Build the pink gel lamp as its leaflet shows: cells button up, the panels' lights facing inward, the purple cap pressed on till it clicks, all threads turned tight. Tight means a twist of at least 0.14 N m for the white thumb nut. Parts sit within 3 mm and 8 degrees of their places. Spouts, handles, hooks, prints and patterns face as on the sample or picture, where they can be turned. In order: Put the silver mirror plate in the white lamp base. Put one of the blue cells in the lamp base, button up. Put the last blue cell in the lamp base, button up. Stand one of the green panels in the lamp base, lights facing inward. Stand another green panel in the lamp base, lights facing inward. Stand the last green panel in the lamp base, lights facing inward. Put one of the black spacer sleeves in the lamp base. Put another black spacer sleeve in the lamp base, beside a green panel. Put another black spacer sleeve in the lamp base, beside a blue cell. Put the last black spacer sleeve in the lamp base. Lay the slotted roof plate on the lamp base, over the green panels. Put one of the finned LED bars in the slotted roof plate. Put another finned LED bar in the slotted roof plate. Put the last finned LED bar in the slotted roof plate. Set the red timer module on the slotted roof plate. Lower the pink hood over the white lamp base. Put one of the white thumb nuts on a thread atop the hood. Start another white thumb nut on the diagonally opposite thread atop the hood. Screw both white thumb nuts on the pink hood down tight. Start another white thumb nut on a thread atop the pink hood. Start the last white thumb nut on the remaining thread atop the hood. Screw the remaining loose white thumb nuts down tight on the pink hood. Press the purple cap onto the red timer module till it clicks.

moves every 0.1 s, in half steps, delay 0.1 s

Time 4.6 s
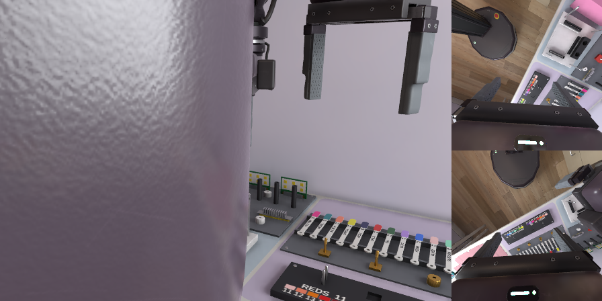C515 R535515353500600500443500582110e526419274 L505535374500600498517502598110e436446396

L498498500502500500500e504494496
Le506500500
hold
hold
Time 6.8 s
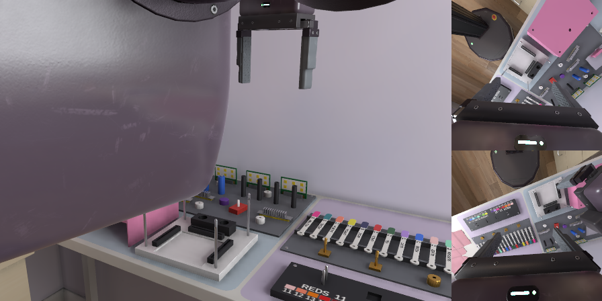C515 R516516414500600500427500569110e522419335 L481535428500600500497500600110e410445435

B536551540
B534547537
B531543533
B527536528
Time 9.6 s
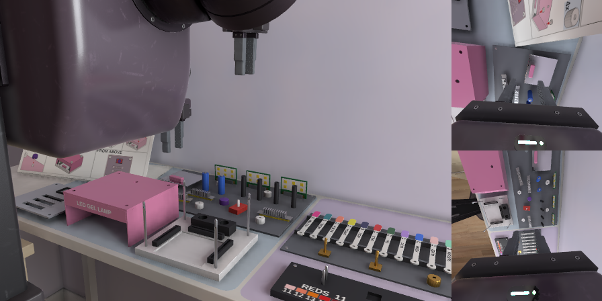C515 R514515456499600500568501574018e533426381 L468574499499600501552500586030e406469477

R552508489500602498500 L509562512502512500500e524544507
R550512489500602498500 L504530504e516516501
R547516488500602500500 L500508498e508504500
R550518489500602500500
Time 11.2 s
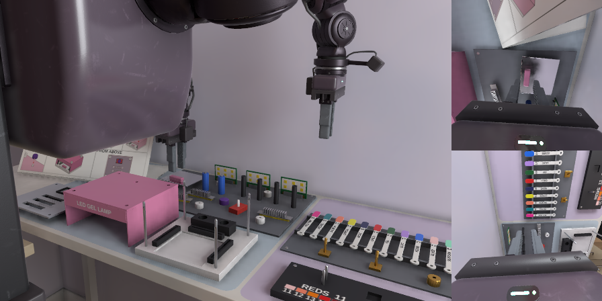C515 R556549451500600500448500415018e564459379 L469582500499600501556499583027e409473478

hold
hold
hold
R500498498
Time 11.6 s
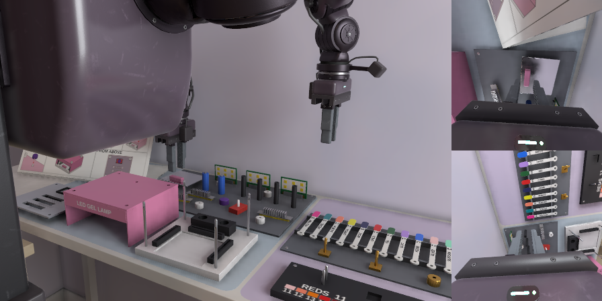C515 R556550451500600500445500417018e564459379 L469582500499600501556499583027e409473478

hold
hold
L498500498
hold
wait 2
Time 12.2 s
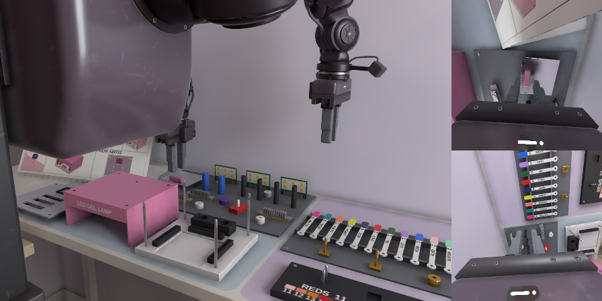C515 R556550451500600500445500417018e564459379 L469583500499600501556499583027e409473478

L500514498
L500528500
L500534500
L500528498500500500473
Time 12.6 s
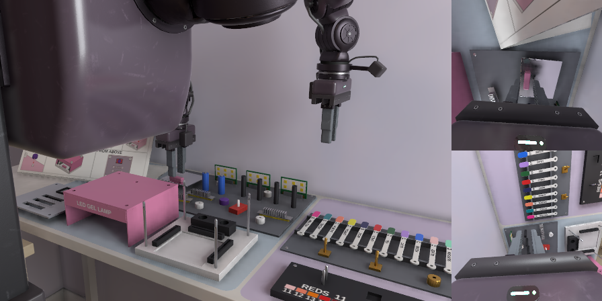C515 R557550451500600500445500417018e564459379 L469587501499600501556499583027e410475478

L498516496
hold
hold
L500498498
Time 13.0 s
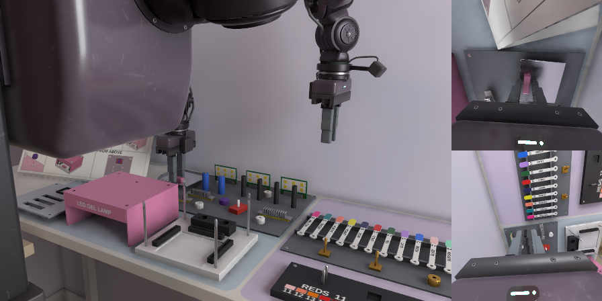C515 R556550451500600500445500417018e564459379 L469590501499600501556500583013e411478478

hold
hold
hold
L500466496
L500428492
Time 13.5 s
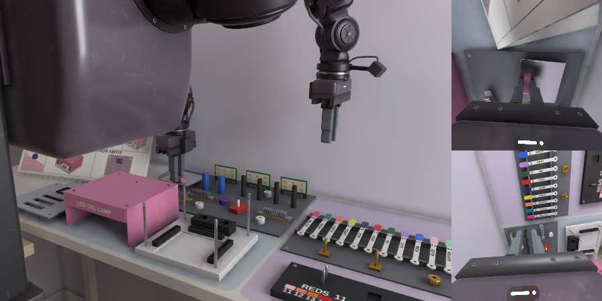C515 R557550451500600500445500417018e564459379 L469590501499600501556500583013e411478478

L501400478500498500500
L504390456500496500500
L510406423500496500500e484458493
L512436393e494470494
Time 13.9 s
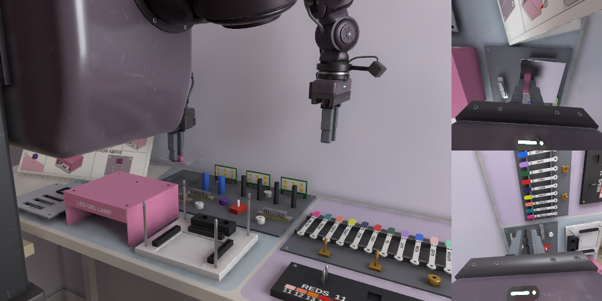C515 R556550451500600500445500417018e564459379 L469571496500600501555499584013e405469477

L513468375500498500500e510482495
L515488369498496500500
L517496365
L517500367498498500500
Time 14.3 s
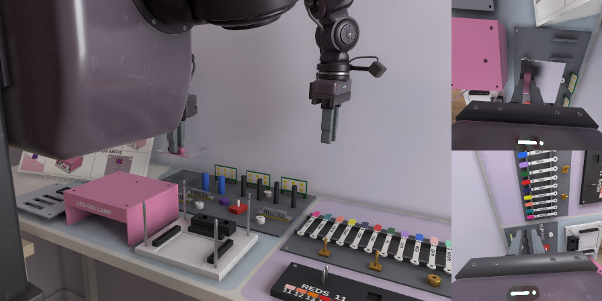C515 R557550451500600500445500417018e564459379 L473562467500600501552499585013e407464476

L515500367
L515500367500496500500e580502494
L517500365e599482481
L517504367498496500500e607482470
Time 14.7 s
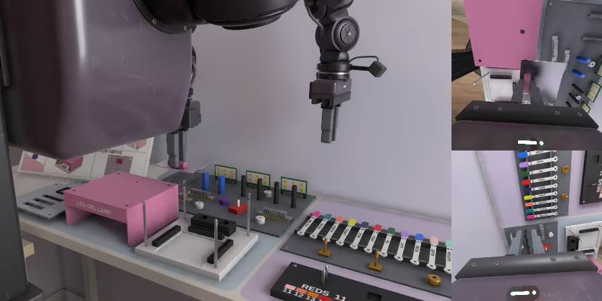C515 R557550451500600500445500417018e564459379 L477562438500600501551499586013e425463474

L515520373e608508466
L512540381498496500500e608536462
L509572407e594560463
L507598438500498498500e569584470
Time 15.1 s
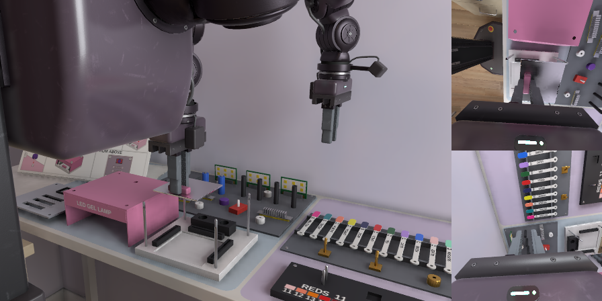C515 R557550450500600500445500417018e564459379 L481567414499600501549500587013e444466468

L502590468500498498500e535580484
L497568490e512556495
L498536500e500528500
L496510500e498506504
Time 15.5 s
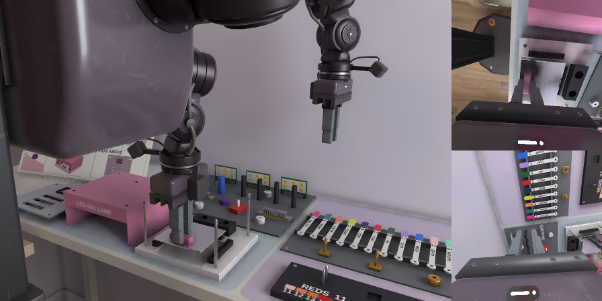C515 R557550451500600500445500417018e564459379 L482587406499600500548500588013e455483463

Le496500504
L498498498
hold
hold
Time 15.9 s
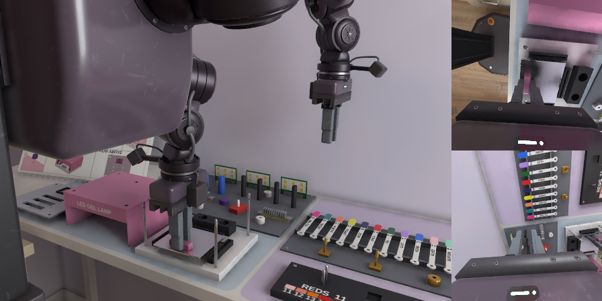C515 R557550450500600500445500417018e564459379 L482587406500600500548500588013e455483463

hold
hold
L496498502
hold
hold
